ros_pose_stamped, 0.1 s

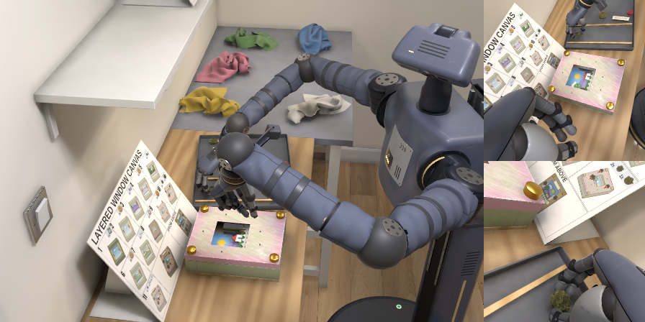R 578 -294 31, 0 0 -100, 92 39 0, 22, tips 15 28 124, 24 64 125, 6 66 125, -10 40 58, -21 41 52. L 530 191 345, -36 14 -92, -45 84 30, 4, tips 15 -37 125, 24 -56 125, 6 -56 125, -10 -40 67, -22 -39 60. Base. Camera 664 1133 1165, -10 -80 -59, -99 14 -2
right_pose: {position: {x: 0.5783, y: -0.2941, z: 0.0306}, orientation: {x: 0.554, y: 0.833, z: 0.002, w: 0.001}}
right_gripper: {position: 0.0222}
right_thumb: {thumb_x: 0.0151, thumb_y: 0.0281, thumb_z: 0.1240}
right_index: {index_x: 0.0242, index_y: 0.0642, index_z: 0.1252}
right_middle: {middle_x: 0.0062, middle_y: 0.0664, middle_z: 0.1250}
right_ring: {ring_x: -0.0096, ring_y: 0.0403, ring_z: 0.0580}
right_little: {little_x: -0.0215, little_y: 0.0407, little_z: 0.0522}
left_pose: {position: {x: 0.5296, y: 0.1914, z: 0.3450}, orientation: {x: 0.256, y: -0.946, z: -0.117, w: 0.159}}
left_gripper: {position: 0.0043}
left_thumb: {thumb_x: 0.0153, thumb_y: -0.0369, thumb_z: 0.1248}
left_index: {index_x: 0.0242, index_y: -0.0563, index_z: 0.1251}
left_middle: {middle_x: 0.0063, middle_y: -0.0560, middle_z: 0.1249}
left_ring: {ring_x: -0.0098, ring_y: -0.0402, ring_z: 0.0666}
left_little: {little_x: -0.0216, little_y: -0.0391, little_z: 0.0598}
base: {forward: 0.0000, left: 0.0000, turn_left: 0.000}

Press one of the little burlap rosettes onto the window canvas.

right_pose: {position: {x: 0.5775, y: -0.2931, z: 0.0634}, orientation: {x: 0.554, y: 0.833, z: 0.002, w: 0.001}}
right_gripper: {position: 0.0077}
right_thumb: {thumb_x: 0.0159, thumb_y: 0.0372, thumb_z: 0.1214}
right_index: {index_x: 0.0228, index_y: 0.0596, index_z: 0.1243}
right_middle: {middle_x: 0.0061, middle_y: 0.0617, middle_z: 0.1234}
right_ring: {ring_x: -0.0097, ring_y: 0.0406, ring_z: 0.0577}
right_little: {little_x: -0.0212, little_y: 0.0409, little_z: 0.0519}
left_pose: {position: {x: 0.5292, y: 0.1915, z: 0.3452}, orientation: {x: 0.256, y: -0.946, z: -0.117, w: 0.159}}
left_gripper: {position: 0.0042}
left_thumb: {thumb_x: 0.0153, thumb_y: -0.0371, thumb_z: 0.1247}
left_index: {index_x: 0.0240, index_y: -0.0568, index_z: 0.1255}
left_middle: {middle_x: 0.0063, middle_y: -0.0558, middle_z: 0.1251}
left_ring: {ring_x: -0.0099, ring_y: -0.0402, ring_z: 0.0667}
left_little: {little_x: -0.0215, little_y: -0.0391, little_z: 0.0599}
